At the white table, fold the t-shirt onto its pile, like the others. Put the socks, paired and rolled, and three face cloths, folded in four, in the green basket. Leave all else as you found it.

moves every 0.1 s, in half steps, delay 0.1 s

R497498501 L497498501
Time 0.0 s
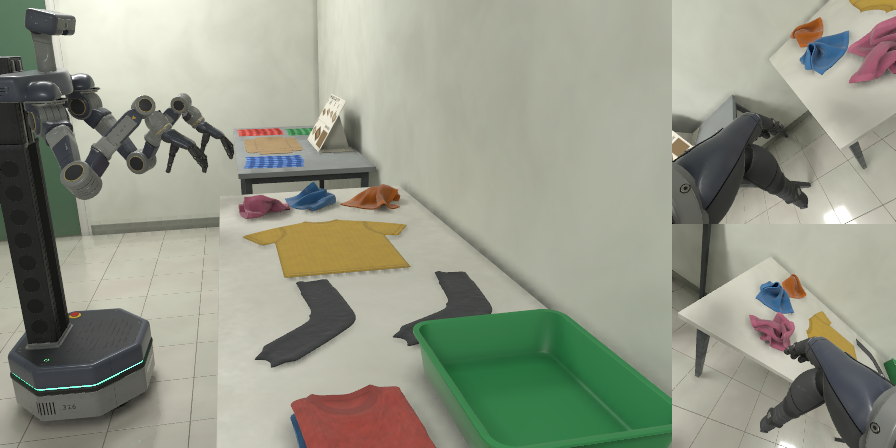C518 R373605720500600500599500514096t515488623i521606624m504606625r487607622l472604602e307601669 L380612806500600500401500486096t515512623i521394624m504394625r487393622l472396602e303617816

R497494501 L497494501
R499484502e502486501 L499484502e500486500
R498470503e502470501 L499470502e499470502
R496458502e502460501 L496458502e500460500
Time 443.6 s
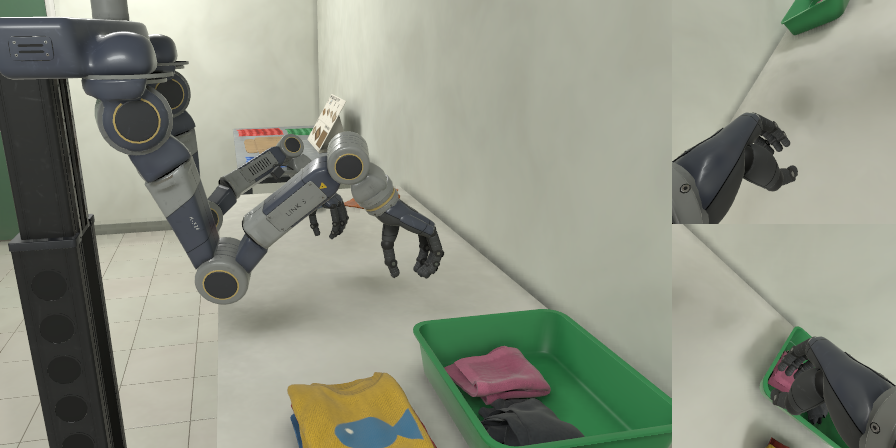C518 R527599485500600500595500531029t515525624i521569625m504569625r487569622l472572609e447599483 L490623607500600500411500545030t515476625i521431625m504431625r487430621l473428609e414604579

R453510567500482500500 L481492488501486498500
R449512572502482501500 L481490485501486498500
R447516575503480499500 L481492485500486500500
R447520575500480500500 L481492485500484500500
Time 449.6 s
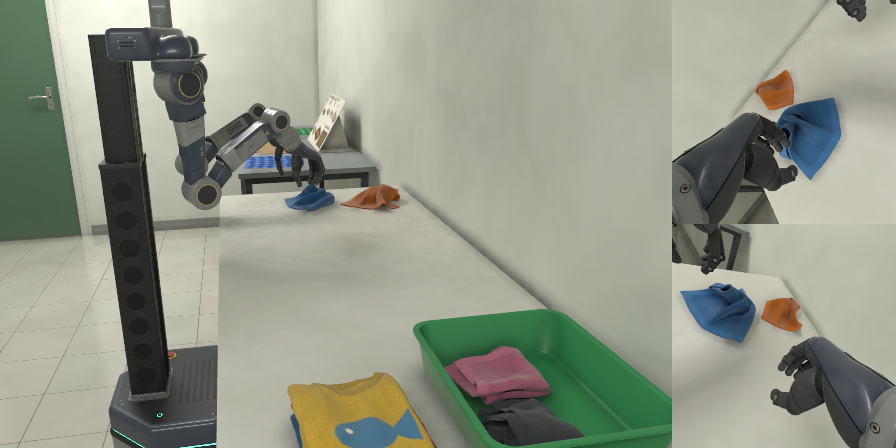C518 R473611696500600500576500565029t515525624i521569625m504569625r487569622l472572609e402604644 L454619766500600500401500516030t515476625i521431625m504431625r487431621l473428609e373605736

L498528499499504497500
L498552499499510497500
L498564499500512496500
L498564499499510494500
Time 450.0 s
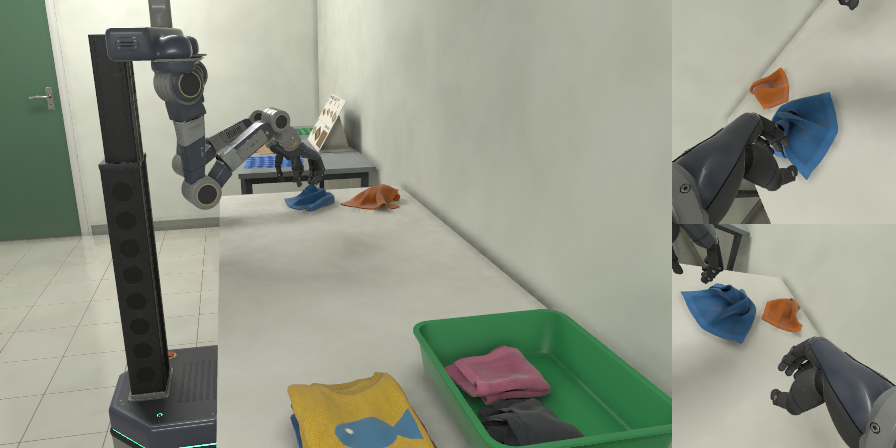C518 R473611697500600500576500565029t515525624i521569625m504569625r487569622l472572609e402604644 L454627767502600499402502521029t515476625i521431625m504431625r487431621l473428609e371605735

L498552499499506497500
L500542500
L500536500
L498532499
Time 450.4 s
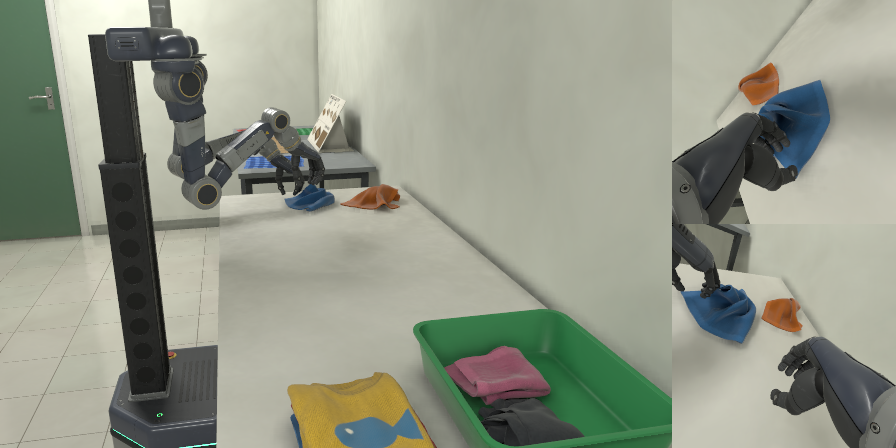C518 R473611697500600500576500565029t515525625i521569625m504569625r487569622l472572609e402604644 L454639767503600499403503525029t515476625i521431625m504431625r487431621l473428609e368604733

L497520498
hold
hold
hold
hold
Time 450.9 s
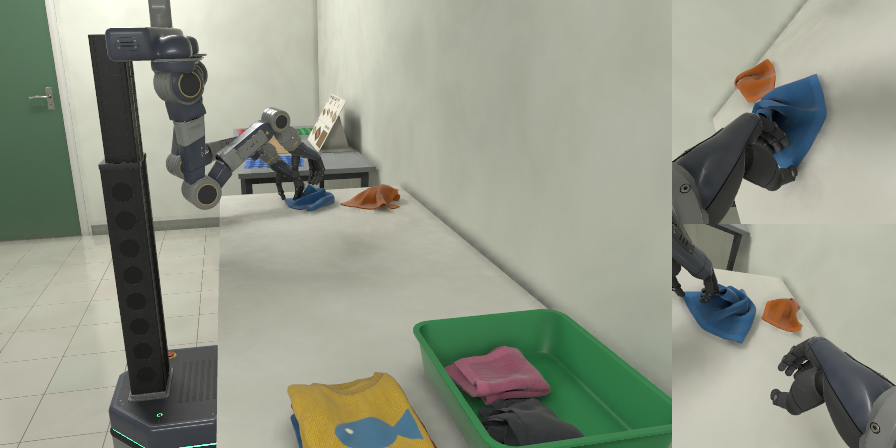C518 R473611697500600500576500565029t515525625i521569625m504569625r487569622l472572609e402604644 L454642767503600499403503525029t515476625i521431625m504431625r487431621l473428609e367604732

L500502500
hold
hold
L498502499
L498504499
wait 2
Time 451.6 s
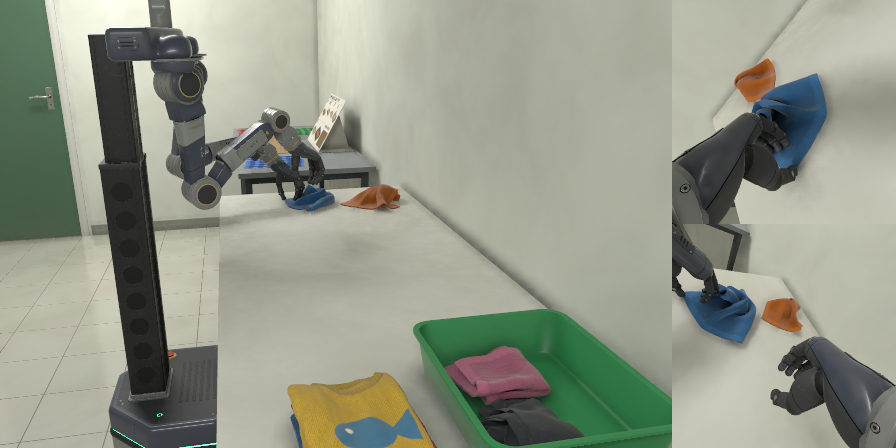C518 R473611697500600500576500565029t515525624i521569625m504569625r487569622l472572609e402604644 L454643767503600499403503525029t515476625i521431625m504431625r487431621l473428609e367604732

Lt500495499i500504500m500504500r500504500l500504500
Lt500495500l500505500
Lt500495500i500505500m500505500r500505500l500505500
Lt500496500i500505500m500504500r500505500l500505500
Lt500496500i500505500m500504500r500505500l500505500
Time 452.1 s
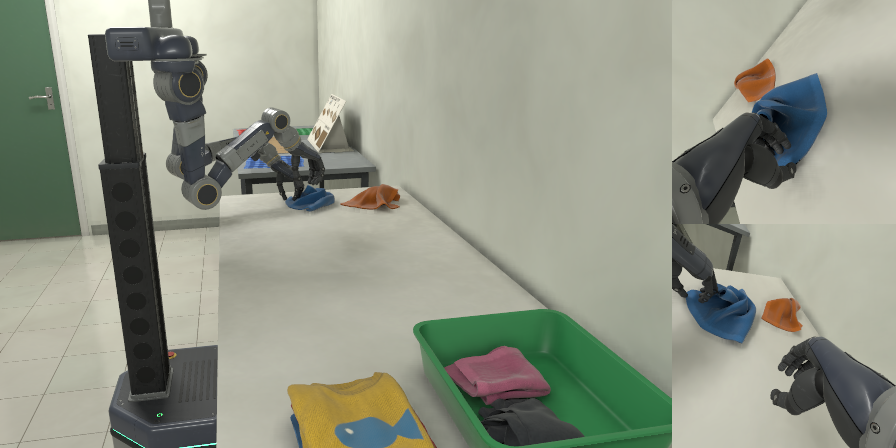C518 R473611697500600500576500565029t515525624i521569625m504569625r487569622l472572609e402604644 L454643767503600499403504525021t515471624i521435625m504435625r487435621l472433609e367604732

Lt500496500i500505500m500504500r500505500l500505500
L497504498t500496500i500505500m500504500r500505500l500505500
Lt500496500i500505500m500504500r500505500l500505500
Lt500496500i500506500m500504500r500505500l500505500
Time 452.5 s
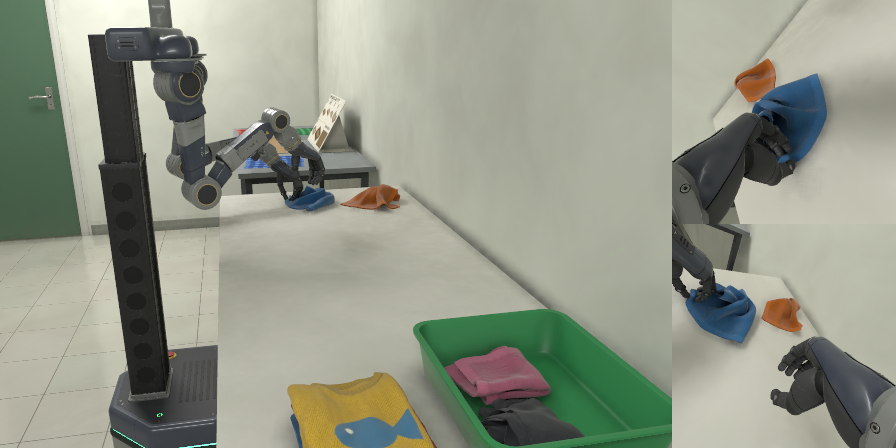C518 R473611697500600500576500565029t515525624i521569625m504569625r487569622l472572609e402604644 L454643767504600499403504525010t515466624i521441626m504441625r487442621l472440609e367604732

Lt500496500i500506500m500504500r500505500l500505500
Lt500495500i500507499m500504500r500505500l500505500
Lt500494500i500507499m500505500r500505500l500505500
Lm500505500r500505500l500505500
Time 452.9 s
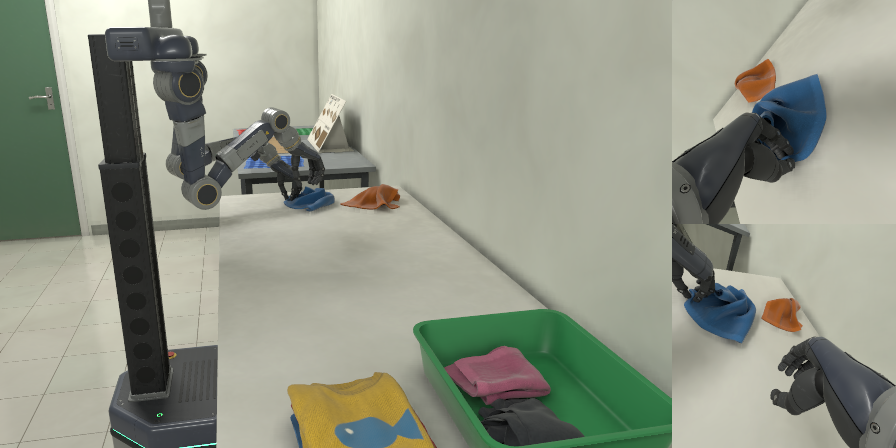C518 R473611697500600500576500565029t515525624i521569625m504569625r487569622l472572609e402604644 L454642767504600499403504525004t515464625i521446626m504444626r487448622l472446609e367604732

Lt500498499i499502499m500506499r501504500
Lt500496499i499503499m500503499
Lt501484495i499509497m500504498l501501500
L496504500t502474491i499513495m501506497
Lt503467487i498517493m501508496
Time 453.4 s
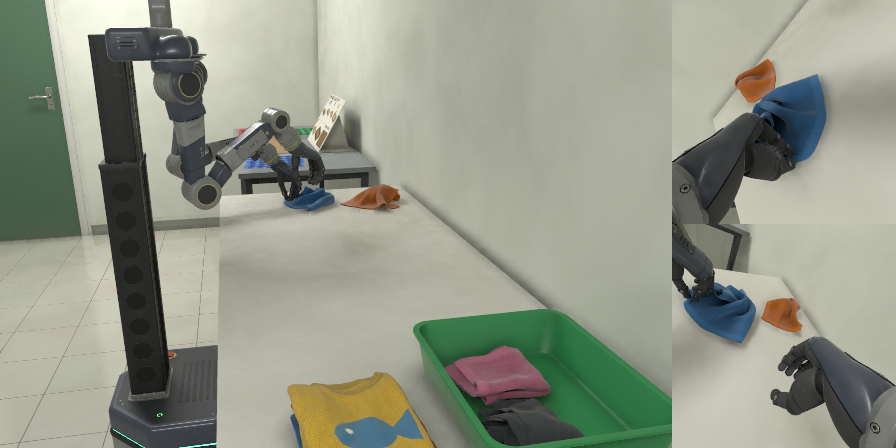C518 R473611697500600500576500565029t515525624i521569625m504569625r487569622l472572609e402604644 L454642767504600499403504525002t515465626i521448626m504447626r488453622l472451609e367604732

hold
Lt502468486m500509495
hold
hold
Lm501509496
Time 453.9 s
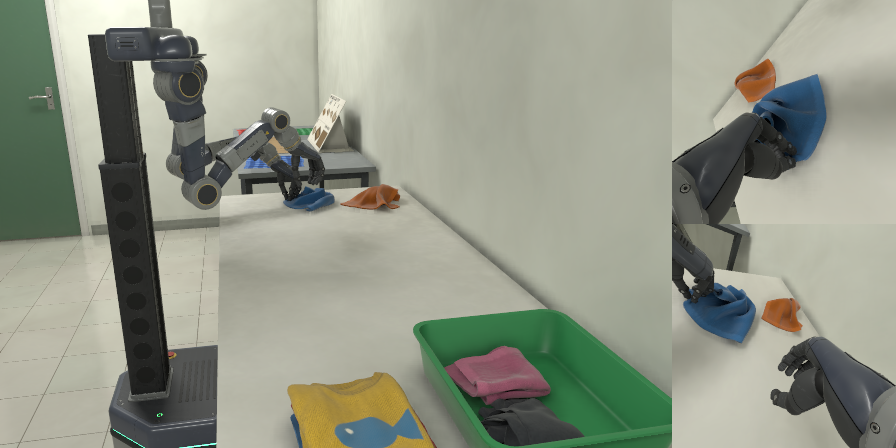C518 R473611697500600500576500565029t515525624i521569625m504569625r487569622l472572609e402604644 L454642767504600499403504525000t517463626i526449626m504447626r488453622l473451609e367604732

L498506499
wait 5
L496504500
hold
hold
L496490500500496500500
L494480501499492497500
L492472505500490496500
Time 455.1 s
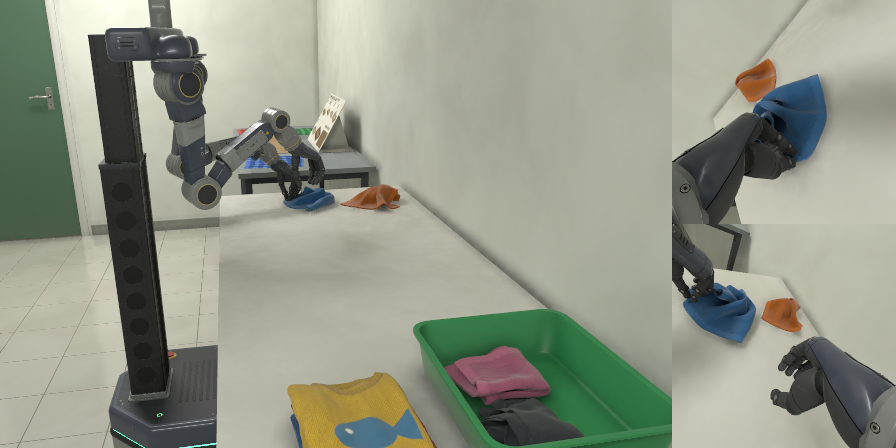C518 R473611697500600500576500565029t515525624i521569625m504569625r487569622l472572609e402604644 L454642767503600499403503523000t517463626i526450626m504447626r488453622l473451609e367604732

L489464510500486496500
L486462515499484497500
L481464519499486497500
L477466525500484496500
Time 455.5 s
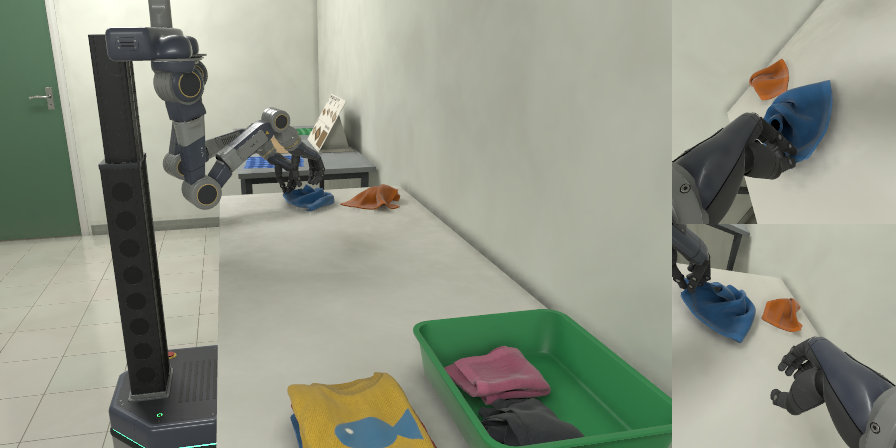C518 R473611697500600500576500565029t515525624i521569625m504569625r487569622l472572609e402604644 L452635769506600500401506513000t516463626i527450626m504447626r488453622l473451609e365603730

L473470531500482496500
L471476534500484496500
L470482536500484496500
L471486538499484497500
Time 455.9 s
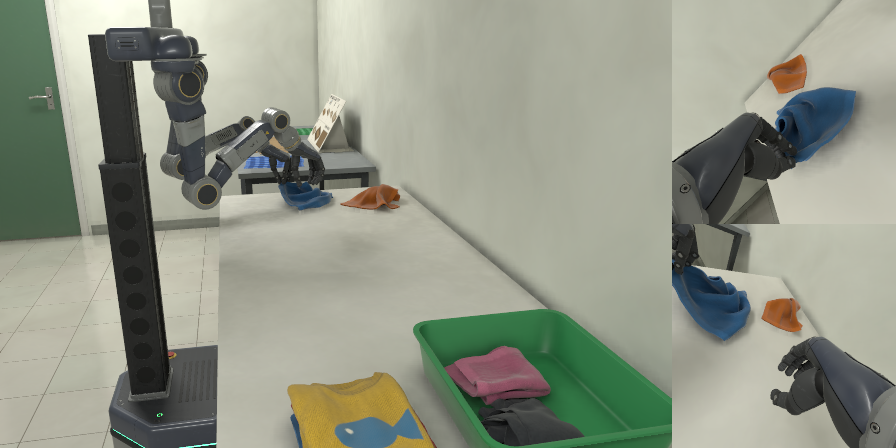C518 R473611697500600500576500565029t515525624i521569625m504569625r487569622l472572609e402604644 L447628776510600501400510501000t516463626i527450626m504447626r488453622l473451609e364603728

L472490537499484497500
L474494533500484496500
L475496532500486496500
L478496527499488497500
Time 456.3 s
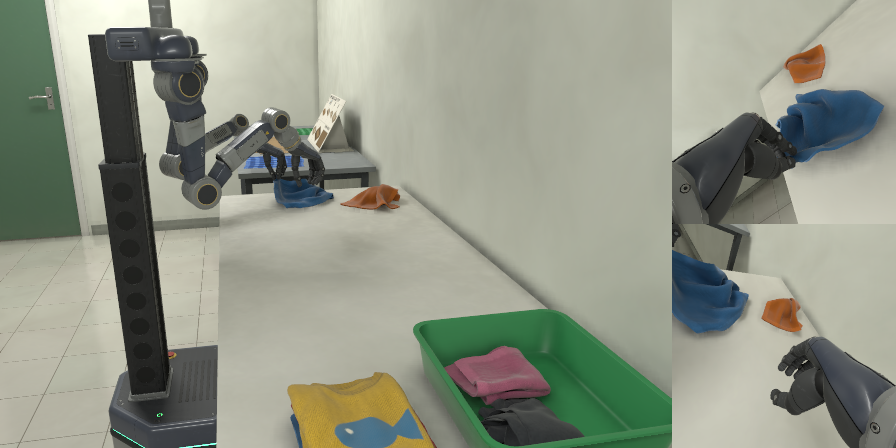C518 R473611697500600500576500565029t515525624i521569625m504569625r487569622l472572609e402604644 L441626784512599502401512488000t516463626i527450626m504446626r488453622l473451609e364603726

L484498521501492498500
L490500512501496498500
L495500504500498500500
hold
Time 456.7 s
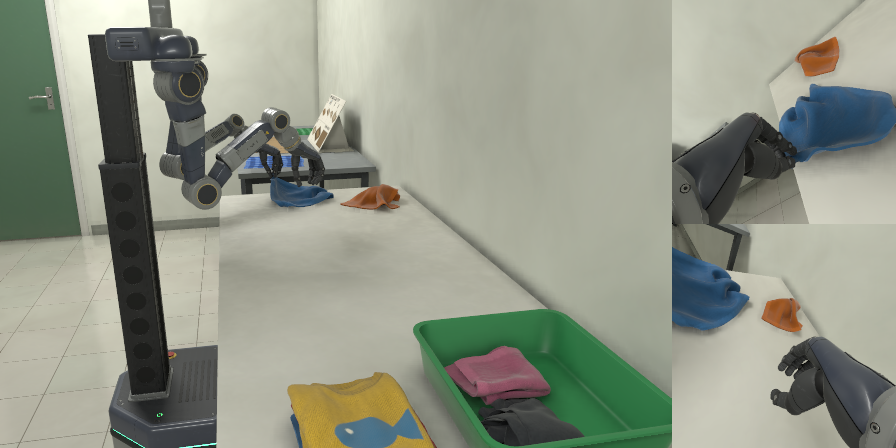C518 R473611697500600500576500565029t515525624i521569625m504569625r487569622l472572609e402604644 L438626789514599503403514482000t516463626i527450626m504446626r488453622l473451609e364603726

L499498497
hold
hold
L500482496500500496500
L503464492502500494500
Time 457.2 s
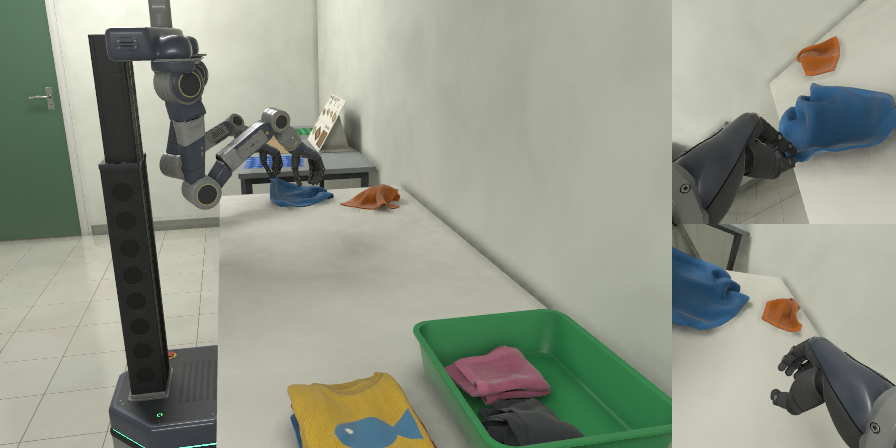C518 R473611697500600500576500565029t515525624i521569625m504569625r487569622l472572609e402604644 L438626789514599502403514482000t516463626i527450626m504446626r488453622l473451609e364603726

L504454490503500492500
L506448487502500489500
L508442484502500489500
L510438480502500489500
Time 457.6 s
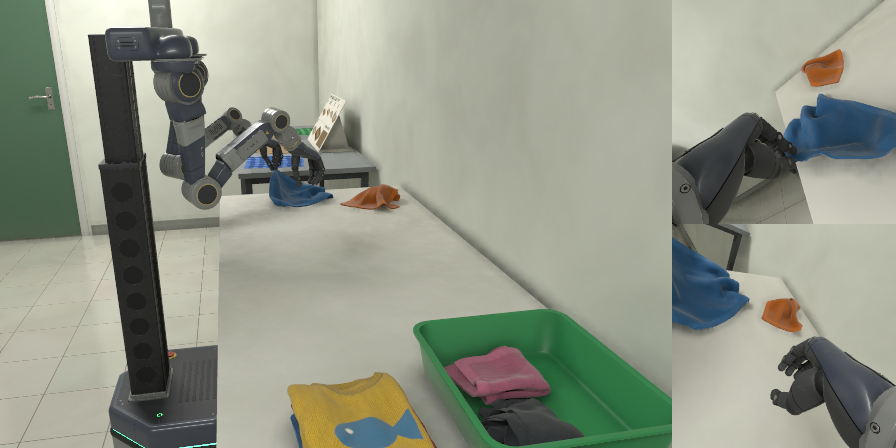C518 R473611697500600500576500565029t515525624i521569625m504569625r487569622l472572609e402604644 L439616787520598504404520482000t516463626i527449626m504446626r488453622l473451609e364603726

L513436475501500487500
L515434472502500485500
L517434470503500488500
L520434468503500488500
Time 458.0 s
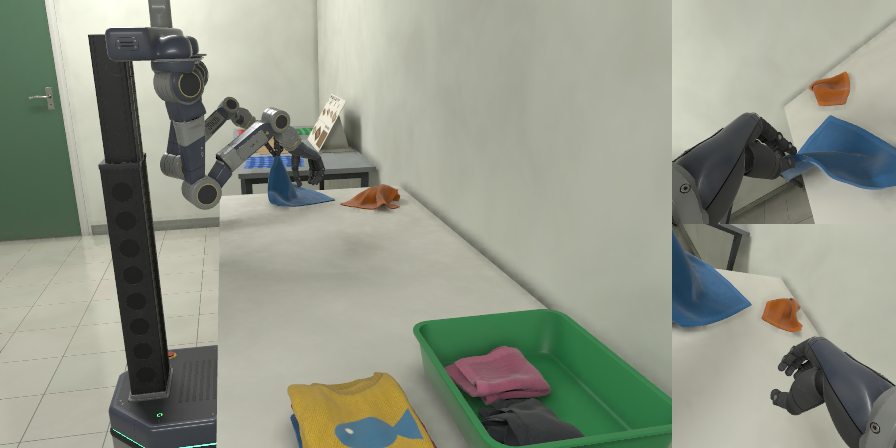C518 R473611697500600500576500565029t515525625i521569625m504569625r487569622l472572609e402604644 L443602782529596506406530482000t516463626i527450626m504446626r488453622l473451609e365603726

L521438466502500485500
L521442463502500485500
L521444463501500487500
L521446463503500488500
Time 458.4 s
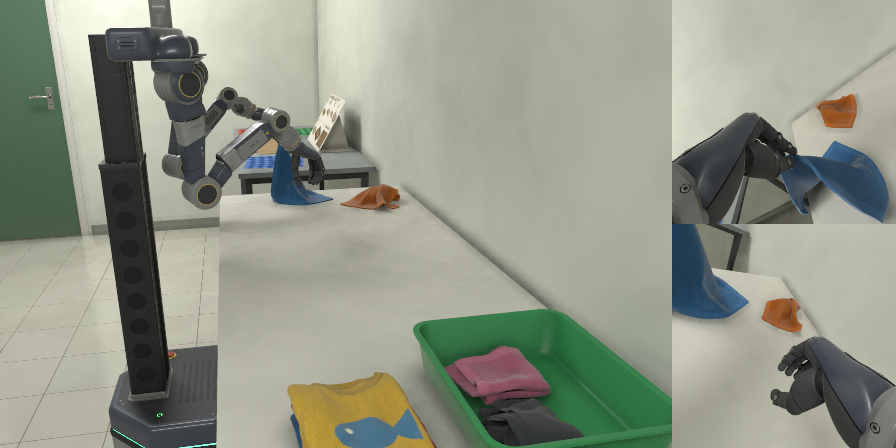C518 R473611697500600500576500565029t515525624i521569625m504569625r487569622l472572609e402604644 L448588775538592508410539483000t514463626i526450625m504446626r488453622l473451609e365603729

L520452465502500489500t504474488i496508496
L519460467502502489500
L517466470502502489500
L512470477501500491500
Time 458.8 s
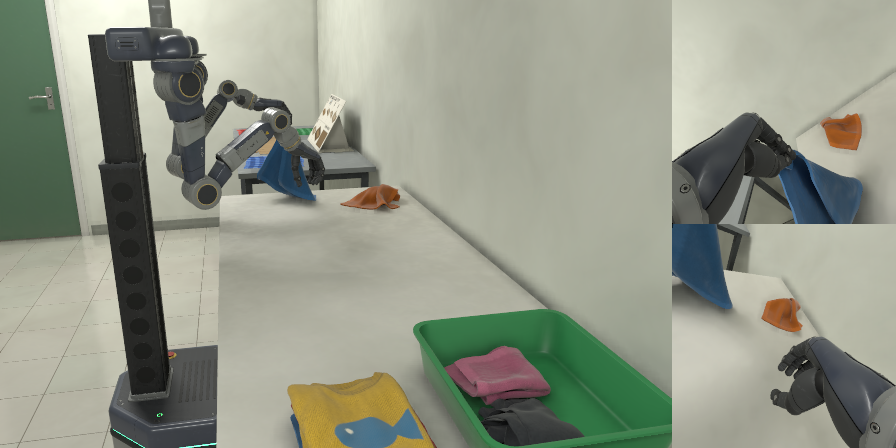C518 R473611697500600500576500565029t515525625i521569625m504569625r487569622l472572609e402604644 L453578768546588509413547484000t514457624i523456623m504445626r488453622l473451609e368604732

L506482487i496509495
hold
hold
hold
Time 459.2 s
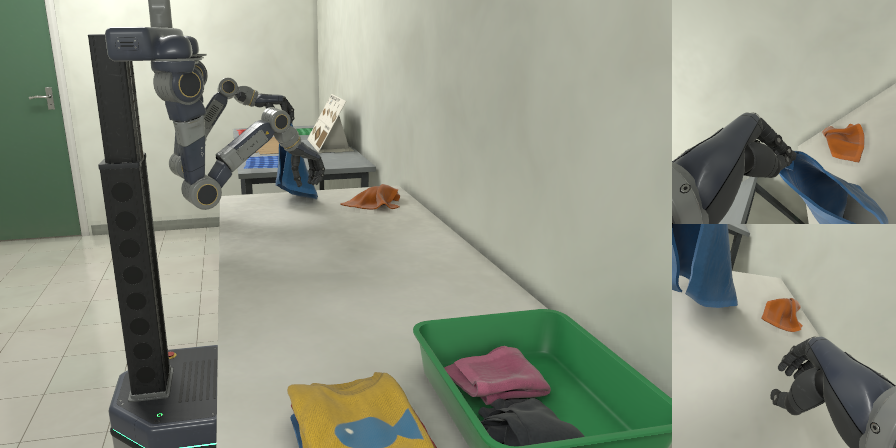C518 R473611697500600500576500565029t515525624i521569625m504569625r487569622l472572609e402604644 L455574764549586509415550484000t514457624i524458623m504445626r488453622l473451609e369604734

hold
hold
hold
hold
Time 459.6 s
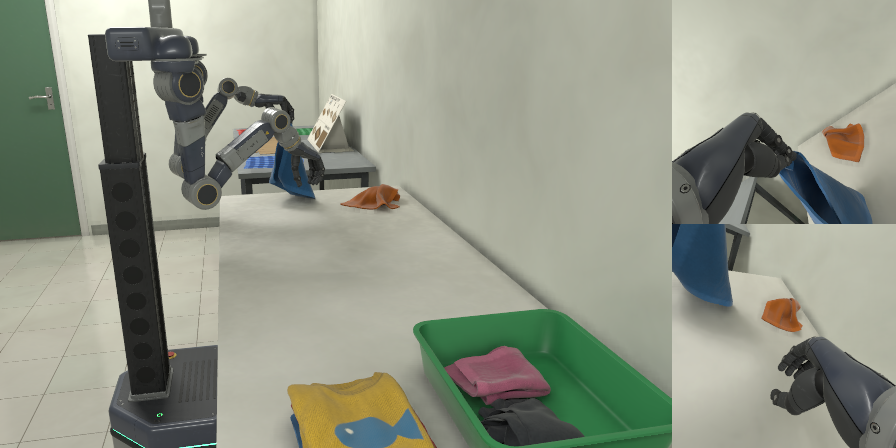C518 R473611697500600500576500565029t515525625i521569625m504569625r487569622l472572609e402604644 L455574765549586509415550484000t514457624i524458623m504445626r488453622l473451609e369604734

hold
R494498510507502504500t500496500i500504500m500504500r500504500l500504500
R489498521513504509500t500494500i500506500m500506500r500506500l500506500
R485498531517504511500
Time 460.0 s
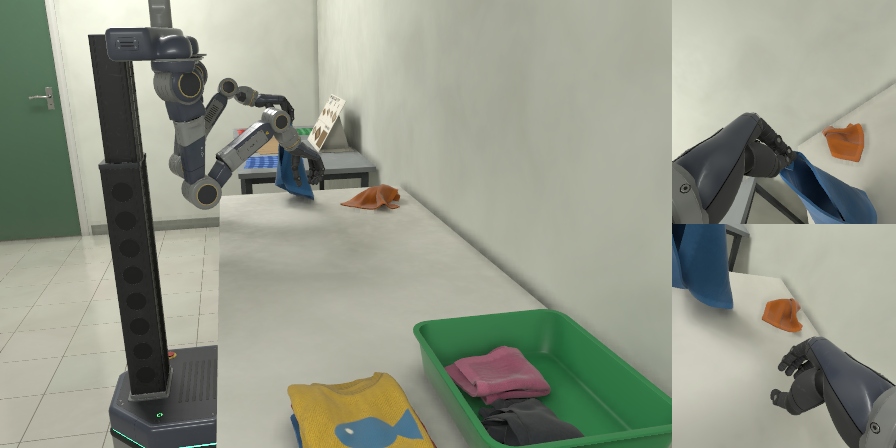C518 R473611698499600502576500565031t515524625i521570625m504570625r487570622l472573609e402604644 L455574765549586509415550484000t514457624i524458623m504445626r488453622l473451609e369604734

R484500537519506512500
R481500540522506514500
R480500542524506515500
R479500544525508516500
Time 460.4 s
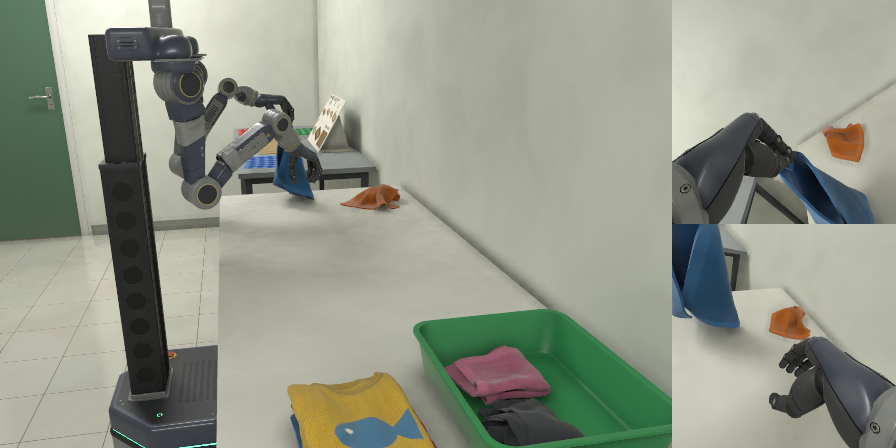C518 R470611705491599514579498562041t515519624i521575625m504575625r487575622l472577609e402604644 L455574765549586509415550484000t514457624i524458623m504445626r488453622l473451609e369604734

R477502547527508517500
R476504549529508518500
R475506550529508518500
R475506550529508518500
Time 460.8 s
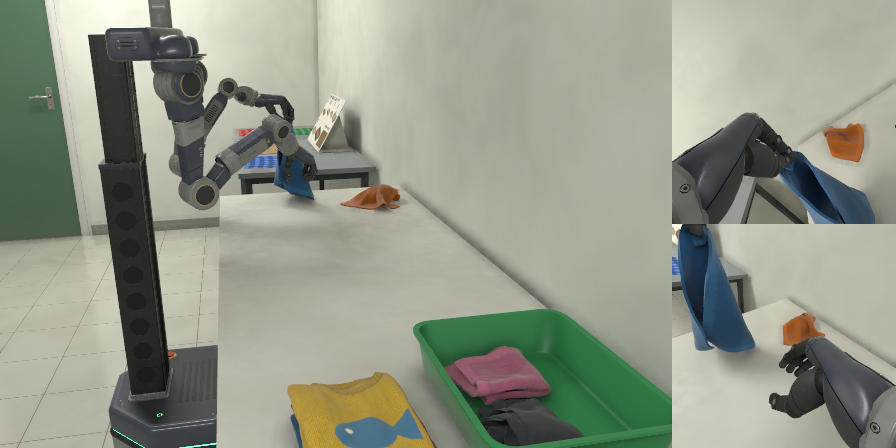C518 R465611717480592534582497557041t515519624i521575625m504575625r487575622l472578609e400604643 L455574765549586509415550484000t514457624i524458623m504445626r488453622l473451609e369604734

R475508550529510518500
R473508549529510518500
R474508548528508515500
R475508546526508514500
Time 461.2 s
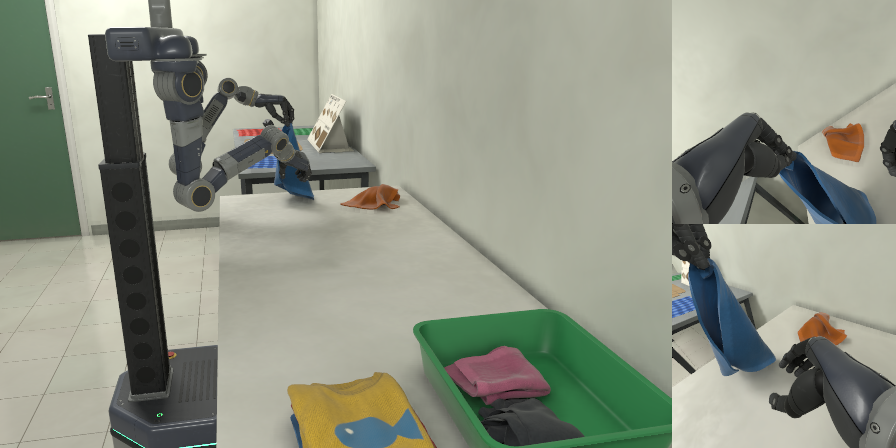C518 R458613731470577557587497550041t515519624i521575625m504575625r487575622l472578609e397605640 L455574765549586509415550484000t514457624i524458623m504445626r488453622l473451609e369604734

R477508544524506515500
R478508538522506514500
R480510535520506513500
R482508531519506512500
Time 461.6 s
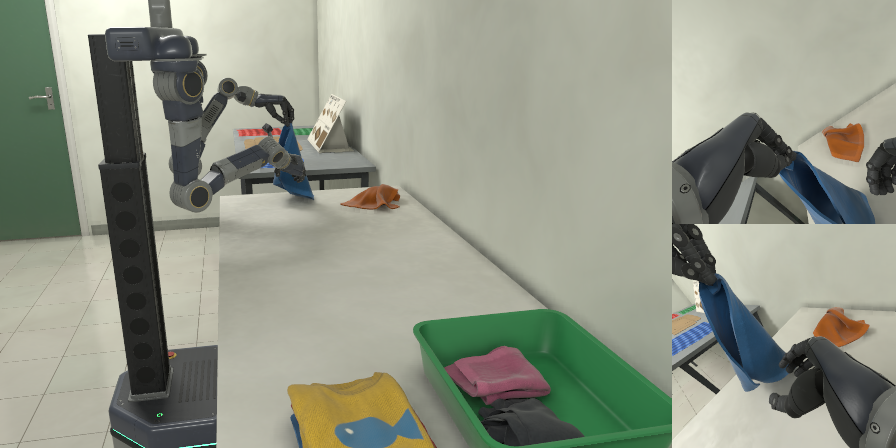C518 R453614742465561571589499545041t515519624i521575625m504575625r487575622l472578609e396605638 L455574765549586509415550484000t514457624i524458623m504445626r488453622l473451609e369604734

R484506525515506510500
R490504512508502505500
hold
hold
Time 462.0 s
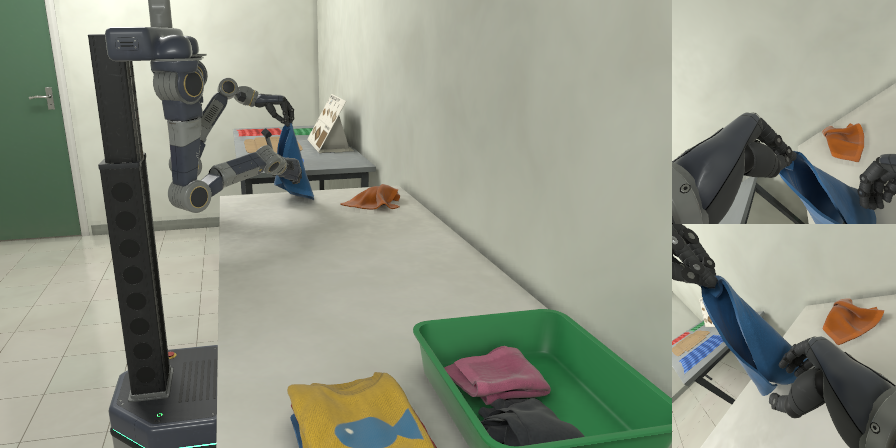C518 R450615747463550578591501542041t515519624i521575625m504575625r487575622l472578609e396605637 L455574765549586509415550484000t514457624i524458623m504445626r488453622l473451609e369604734

hold
R498498499
R497502501502496501500
R494510501507488504500
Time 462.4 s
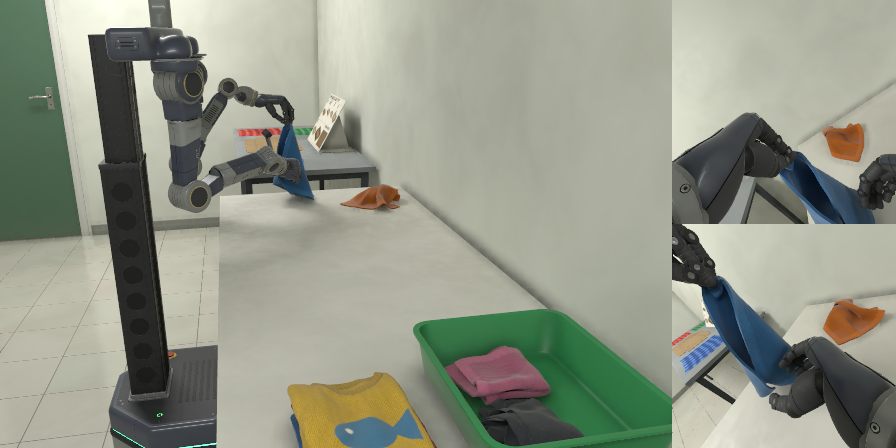C518 R450615747463550578591501542041t515519624i521575625m504575625r487575622l472578609e396605637 L455574765549586509415550484000t514457624i524458623m504445626r488453622l473451609e369604734

R494514501511482505500
R492514502511480505500
R493514500510480506500
R492516502510478506500
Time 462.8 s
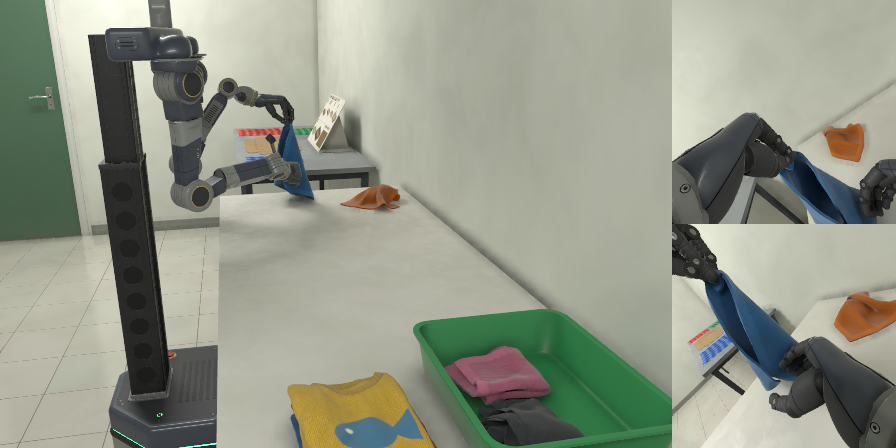C518 R449618748452544576585500553041t515519624i521575625m504575625r487575622l472578609e397605639 L455574765549586509415550484000t514457624i524458623m504445626r488453622l473451609e369604734

R494514506510482504500
R494508513
R494504517
R492504521
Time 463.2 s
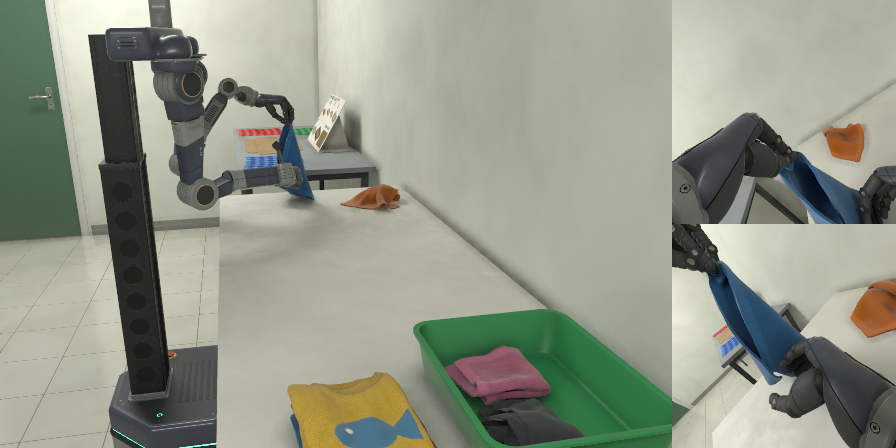C518 R447621750442537573578500562041t515519624i521575625m504575625r487575622l472578609e400604643 L455574765549586509415550484000t514457624i524458623m504445626r488453622l473451609e369604734

R493504522
R494502520
R494500520
R495500518
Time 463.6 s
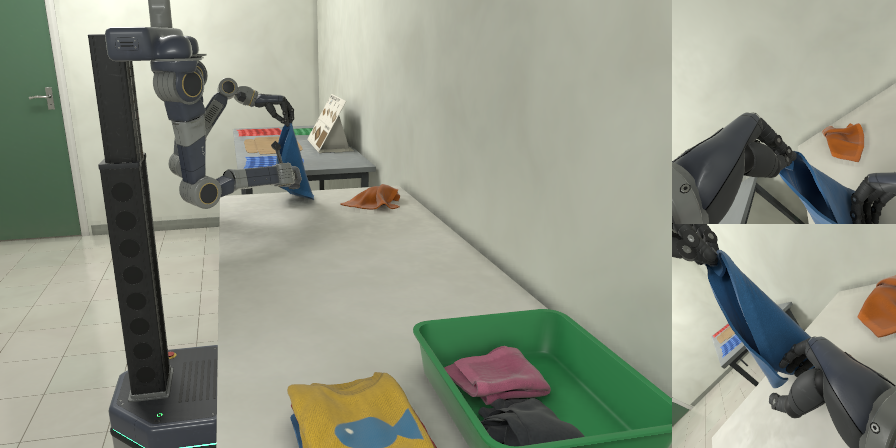C518 R446621755442537573578500563041t515519624i521575625m504575625r487575622l472578609e401604645 L455574765549586509415550484000t514457624i524458623m504445626r488453622l473451609e369604734

R496500514
R497498508
hold
hold
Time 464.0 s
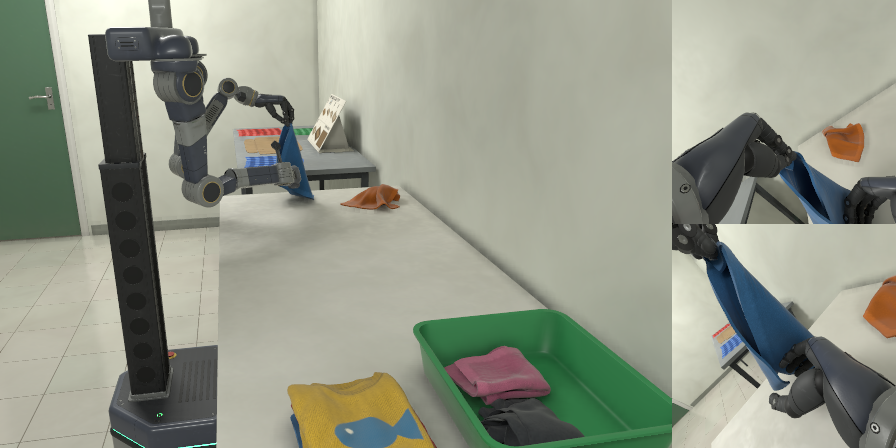C518 R446622758442537573578500562041t515519624i521575625m504575625r487575622l472578609e403604647 L455574765549586509415550484000t514457624i524458623m504445626r488453622l473451609e369604734

hold
hold
hold
hold
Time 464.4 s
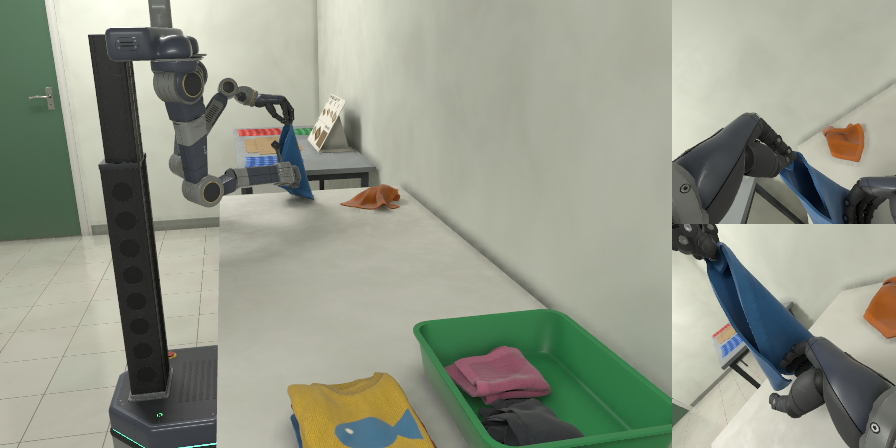C518 R446622758442537573578500562041t515519624i521575625m504575625r487575622l472578609e403604647 L455574765549586509415550484000t514457624i524458623m504445626r488453622l473451609e369604734

hold
hold
hold
hold
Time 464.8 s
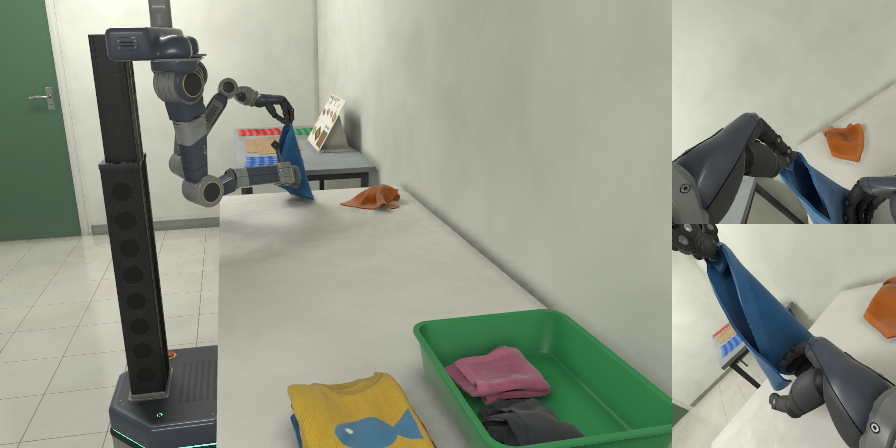C518 R446622758442537573578500562041t515519624i521575625m504575625r487575622l472578609e403604647 L455574765549586509415550484000t514457624i524458623m504445626r488453622l473451609e369604734

R493500503
R488502507
R487502509
R488500507
hold
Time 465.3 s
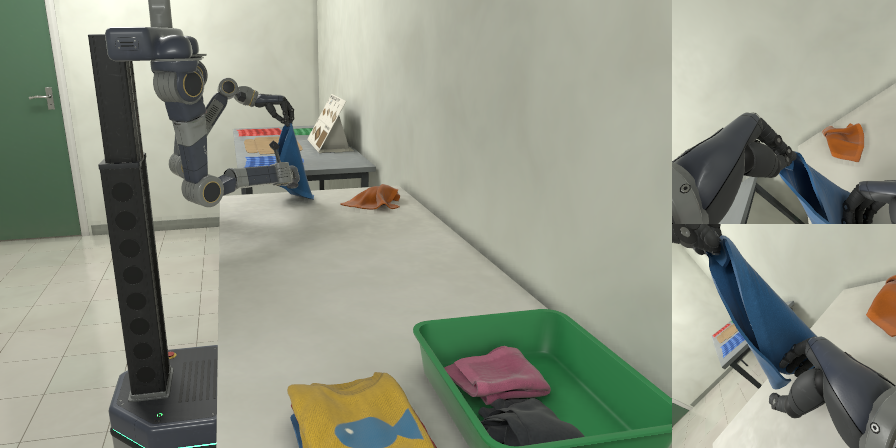C518 R444622760442537573578500562041t515519624i521575625m504575625r487575622l472578609e402604647 L455574765549586509415550484000t514457624i524458623m504445626r488453622l473451609e369604734

hold
R498498499
hold
Rt500504500i500497500m500498500r500497500l500497500 Li496507496
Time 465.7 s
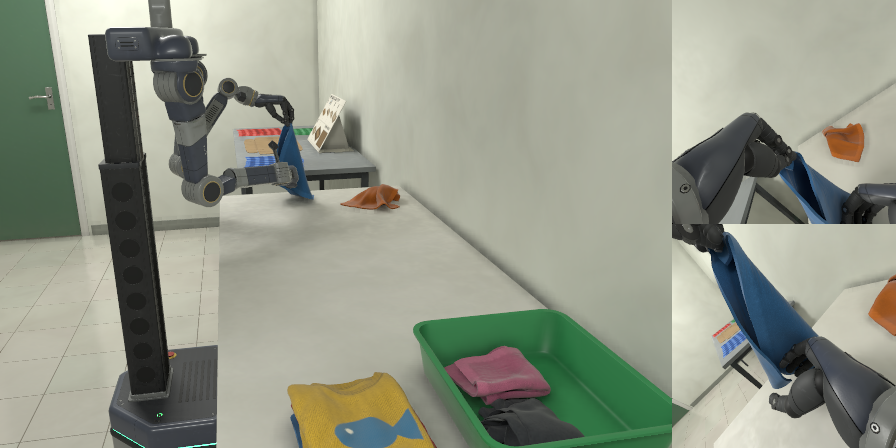C518 R444622760442537573578500562041t515519624i521575625m504575625r487575622l472578609e402604647 L455574765549586509415550484000t514457624i524458623m504445626r488453622l473451609e369604734

Rt500506500i500495500m500495500r500494500l500495500
R496500500499500502500t500506500i500495500l500495500
Rt500505500i500495500m500495500r500494500l501495500 Li499509496
R496498500500498500500t500504500i500495500m500495500r500494500l501495500
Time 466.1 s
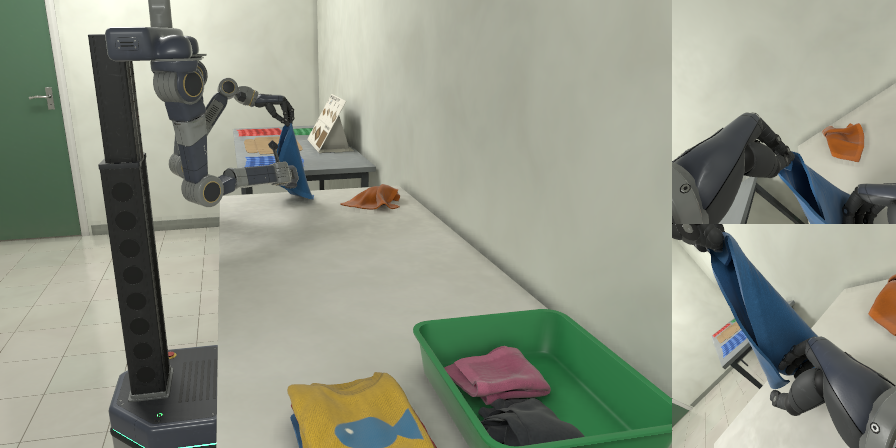C518 R443622760442537573578500562032t515524625i521570625m504571625r487570622l472573609e402604647 L455574765549586509415550484000t512456624i520456623m503445627r488453622l473451609e369604734

Rt500504500i500495500m500495500r500494500l500495500
Rt500505500i500495500m500495500r500494500l500495500
Rt500505500i500495500m500495500r500494500l500495500
Rt500505500i500495500m500495500r500494500l500495500
